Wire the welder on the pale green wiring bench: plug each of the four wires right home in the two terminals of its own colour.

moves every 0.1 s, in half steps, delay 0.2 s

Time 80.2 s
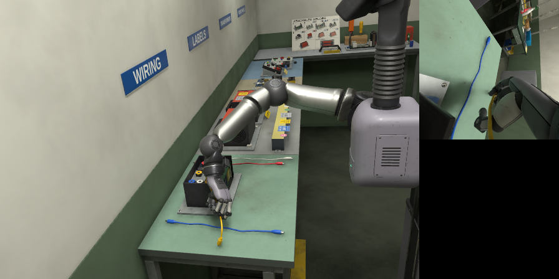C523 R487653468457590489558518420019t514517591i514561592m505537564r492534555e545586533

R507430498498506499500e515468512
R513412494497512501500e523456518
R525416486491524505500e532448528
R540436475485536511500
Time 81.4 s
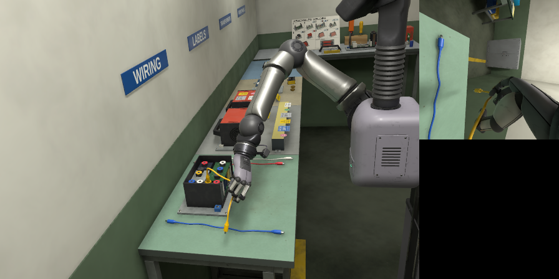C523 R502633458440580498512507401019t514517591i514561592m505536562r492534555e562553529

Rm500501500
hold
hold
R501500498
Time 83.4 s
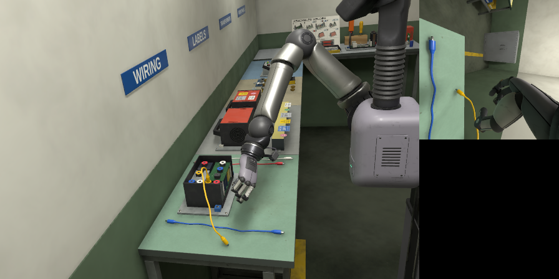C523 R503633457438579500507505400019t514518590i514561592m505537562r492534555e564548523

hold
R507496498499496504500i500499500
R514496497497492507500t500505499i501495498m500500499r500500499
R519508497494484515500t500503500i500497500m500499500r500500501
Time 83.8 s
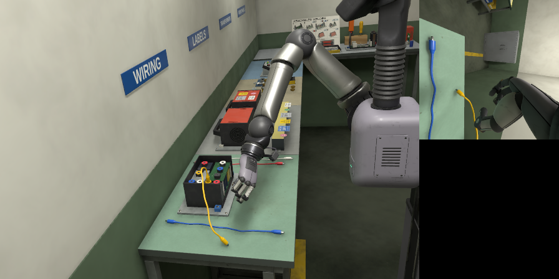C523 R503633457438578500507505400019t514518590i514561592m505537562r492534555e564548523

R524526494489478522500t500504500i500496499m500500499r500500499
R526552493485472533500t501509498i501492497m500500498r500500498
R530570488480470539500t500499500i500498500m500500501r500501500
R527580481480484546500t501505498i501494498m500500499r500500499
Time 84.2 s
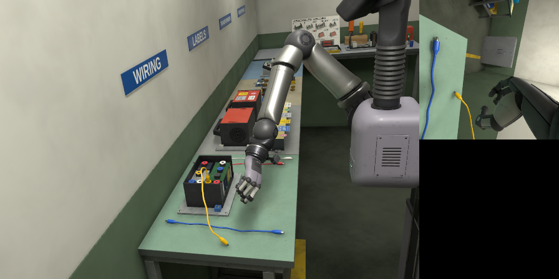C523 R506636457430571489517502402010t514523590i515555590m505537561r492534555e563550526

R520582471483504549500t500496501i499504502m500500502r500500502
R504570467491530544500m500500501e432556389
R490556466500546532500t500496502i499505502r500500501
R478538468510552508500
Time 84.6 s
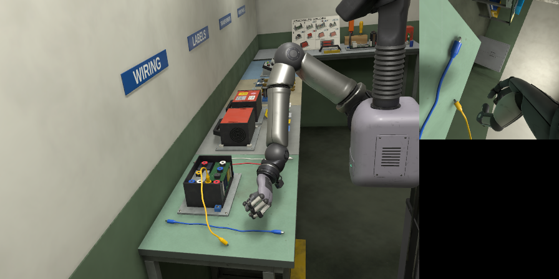C523 R509648452416550481520496402010t514524589i515555591m505537562r492534555e552559515

R474524468515550484500e495506425
R472514474514542465500e507490460
R470510477511534455500e512482475
R465512486506526457500e509488478
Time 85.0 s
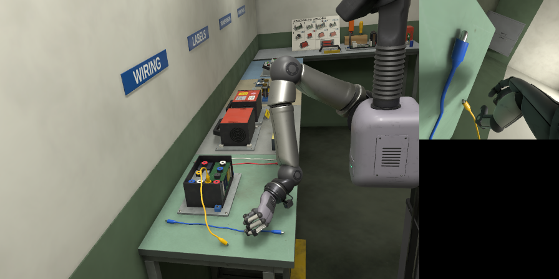C523 R505654448415552508493503400013t514522591i514557591m505536562r492534555e549562502

R459516490503520465500e504498478
R461518495501514475500e497508486
R468518500e492514493
R480512503
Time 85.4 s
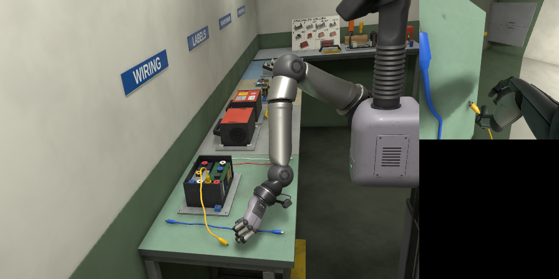C523 R499657447429568520481509402013t514522591i514557591m505536562r492534555e550561498

hold
hold
hold
hold
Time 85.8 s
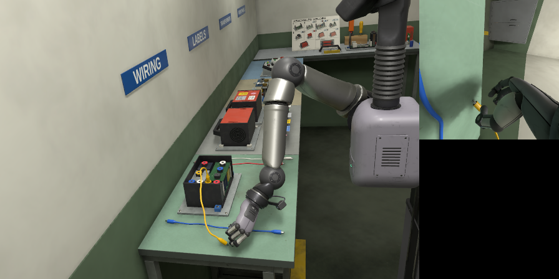C523 R497659447432570521480510402013t514522591i514557591m505536562r492534555e549562498

hold
hold
R500498500
hold
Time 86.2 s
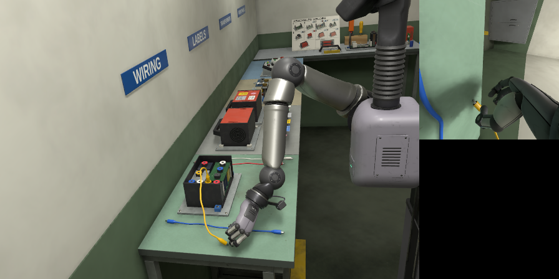C523 R497659447431570521480510402013t514522591i514557591m505536562r492534555e549563498

hold
R495500502494502493500
R490500505486504486500
R484500507480506479500
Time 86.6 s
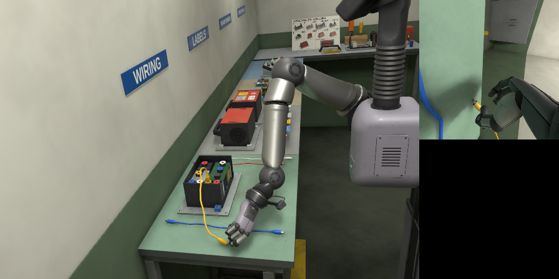C523 R496659447432570520480509402013t514522591i514557591m505536562r492534555e549563499

R482500508476506478500
R478502506476506478500
R478508506479504481500
R478512506
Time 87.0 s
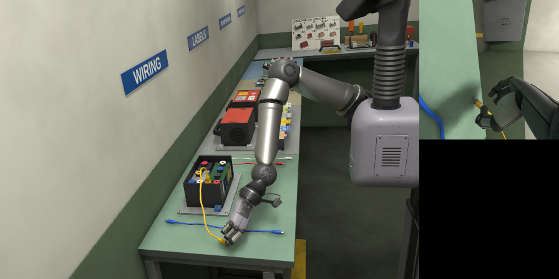C523 R494659448441580514477500403013t514522591i514557591m505536562r492534555e547566507

R481514505494500493500
R484514502497500497500
R487512501
hold
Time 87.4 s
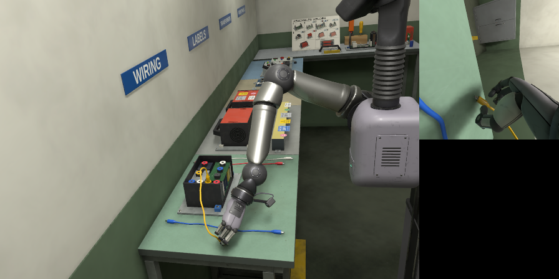C523 R490661449446584509477496403013t514522591i514557591m505536562r492534555e545570511

hold
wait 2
R502500501t500504500i500496500
R504500501499502502500t500505500i501495500
hold
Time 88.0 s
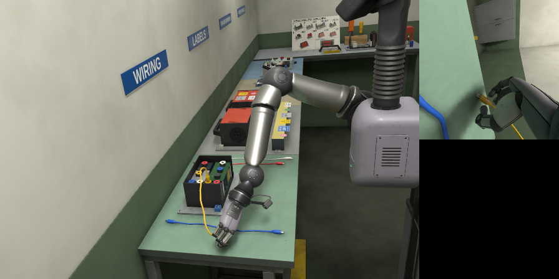C523 R489662449446584509477496403013t514522591i514557591m505536562r492534555e544572512

Ri501495500
Ri500495500
Rt500501500i500495500
Rt500502500i500495500
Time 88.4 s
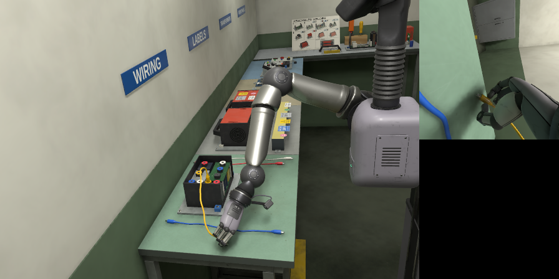C523 R490663450446584509476495403005t515527591i515551592m505536562r492534555e544572512

Rt500503500i501495500
Rt500499500i500499500
Rt500505497i501494496m500500499r500500499
Rt501512493i502489492m500500497r500500497
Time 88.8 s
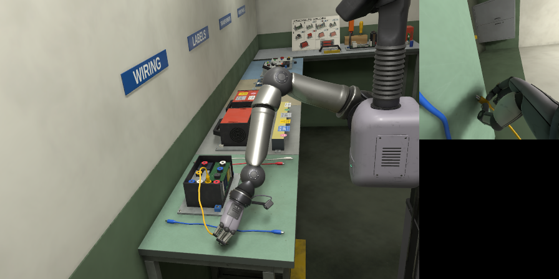C523 R490663449446584509476495403002t515527591i515547593m505536562r492534555e544572512

Rt502516490i503486489
Rt502516491i503486490m500500497
Rt502517491i502484489m500500497r500500498
Rr500500498
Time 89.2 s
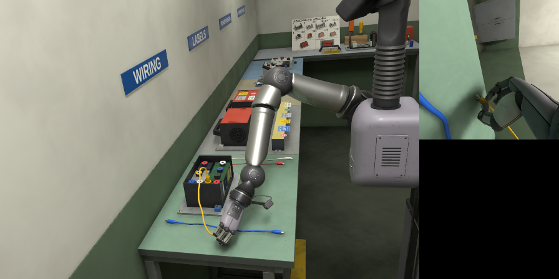C523 R490663449446584509476495403002t515528590i517547592m505537560r492534553e544572512

Rm500500497r500500498
Rr500500498
Rt501509496i501491495m500500499r500500499
Rt500500499i500499500m500500501r500500501
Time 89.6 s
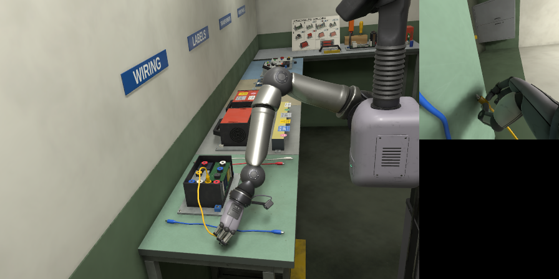C523 R490663449446584509476495403002t514527591i516547592m505537557r492534551e544572512

Rt500498500i500502500m500500502
Rt500497500i500503500
R500500500t500496500i500505500
Rt500496500i499508500m500500502r500500502
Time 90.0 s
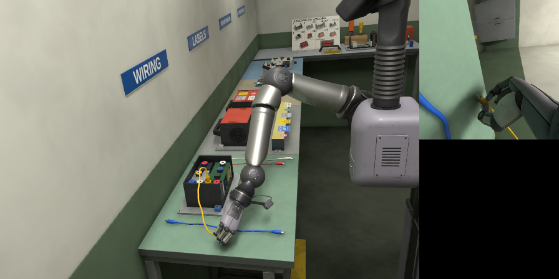C523 R490663449446584509476495403004t514526591i516548592m505536557r492534551e544572512

R498500499t500498500m500500503r500500503
R496500500i499504499m500500504r500500503
R496500500r500500502
R496502500
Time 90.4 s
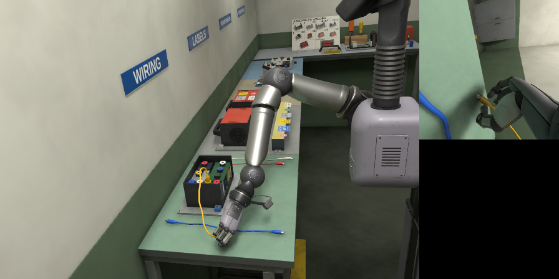C523 R489663450446584509476495403011t514523591i515556592m505536560r492534554e544572512

Rr500500501
hold
R500500500
Rt500501500
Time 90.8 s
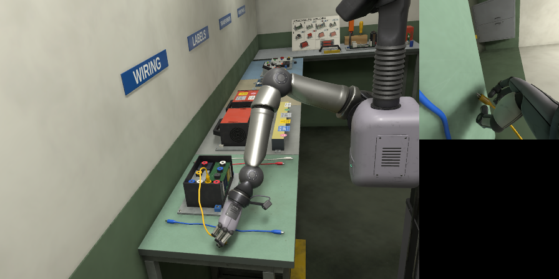C523 R488663450446584509476495403011t514523591i514556591m505536562r492534555e544573512

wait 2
Rt501505499i501495500
hold
Rt500504500
Ri500495500
Ri500495500
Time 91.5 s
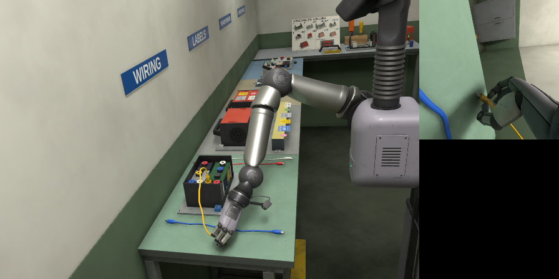C523 R488663450446584509476495403004t515528590i515552592m505536562r492534555e544573512

Rt500501500i500495500
Rt500501498i500498498
Rt501507495i501493495m500500498r500500498
Rt502513492i503488492m500500497
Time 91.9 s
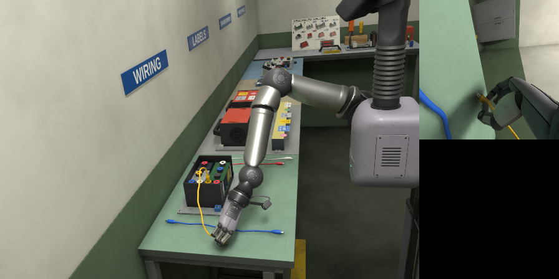C523 R488663450446584509476495403003t514527591i515548592m505536562r492534555e544573512

Rt502514492i503488492r500500497
Rt502515493i503486492m500500497
Rm500500497r500500498
Rr500500498
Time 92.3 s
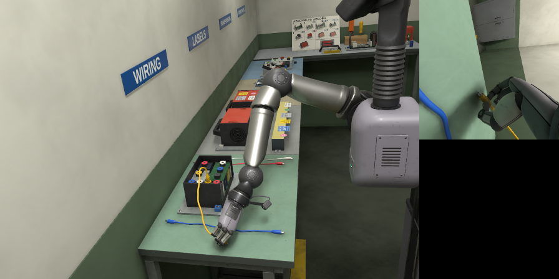C523 R488663450446584509476495403000t515529589i515548591m506537559r492534552e544573512

Rt501514492i503485490m500500497r500500498
hold
Rm500500498r500500498
hold
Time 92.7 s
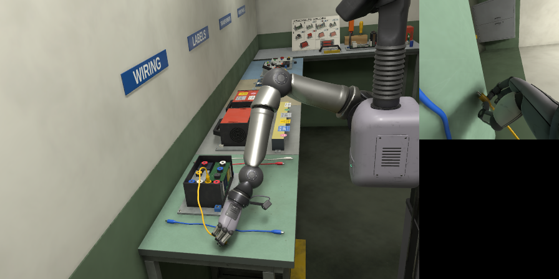C523 R488663450446584509476495403000t515529590i516548592m506537555r492534550e544573512

Rm500501498r500501498
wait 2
Rt501507497i501492496
Rt500499500i500499500m500499501r500499501
Rt500498500i500501500
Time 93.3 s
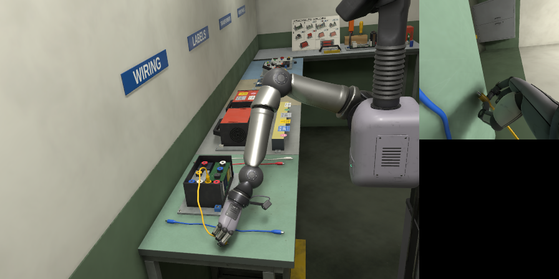C523 R488663450446584509476495403001t515529590i516548592m506538553r492535548e544573512

R501498498501500498500t500497500i500503500
R501498498499500491500t500497500i500504500
R501500498499502480500t499492501i499510499m500500502r500500501
R498500499495504468500t499494500m500500505r500500504
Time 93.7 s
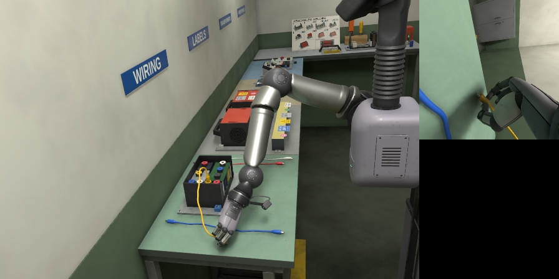C523 R488663450446584509476495403004t515527590i516550592m506537554r492534549e544572512

R498500499495506459500m500500505r500500505
R498500499492508454500i499502500m500500505
R499502497490508453500m500500504r500500503
R501500498491508458500
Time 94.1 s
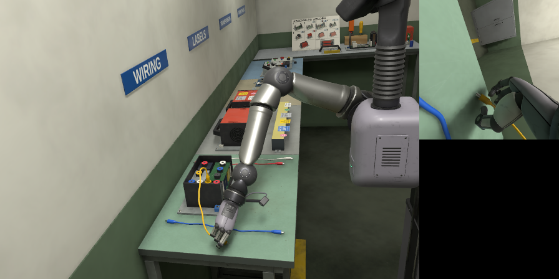C523 R489664450462592508473498404015t514520590i515559591m506536559r492534553e544571508

R500500500492506465500
hold
R500500500498502488500
hold
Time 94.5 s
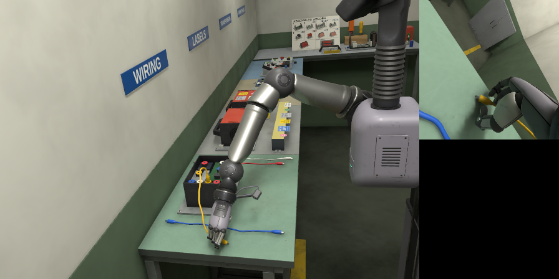C523 R489664450483598505469500405015t514520590i514559591m506536562r492534555e544571505

hold
hold
hold
R504500500500494500500t500505500i500495500
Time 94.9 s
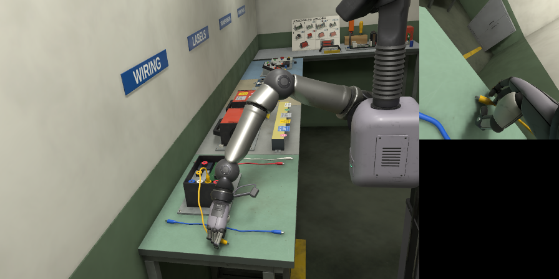C523 R489664450488599505468501405015t514520590i514559591m506536562r492534555e544572504

R505502498500488500500
R505502498
Ri501495500
Ri501495500
Rt500501500
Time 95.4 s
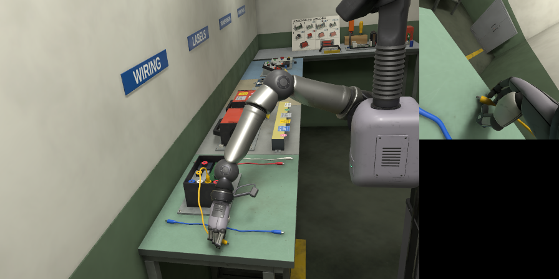C523 R490665450488599504473501404008t514525590i515554591m506536562r492534555e543573505

Rt500502500i500495500
Rt500503500i500495500
Rt500503500i500495500
Rt501502499i501498498
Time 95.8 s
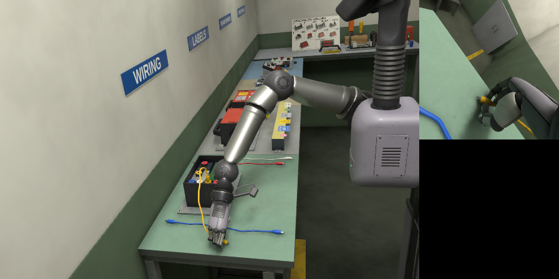C523 R490665449488599504473500404004t514526590i515549592m506536562r492534555e543573505

Rt502508496i502493495m500500498r500500498
Rt502514492i503488491m500500497
Rt502514492i503487491r500500497
Rt501515492i502486492m500500497
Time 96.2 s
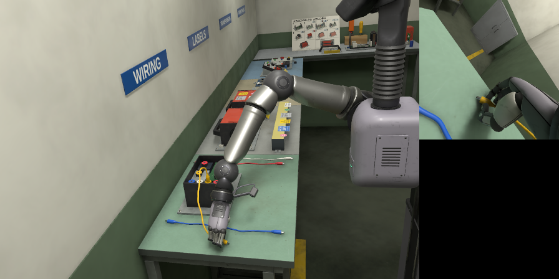C523 R490665450488599504473500404002t515528590i516547591m506536561r492534554e543573505

Rm500500497r500500498
Rr500500498
Rt502515492i503486491m500500497r500500498
hold
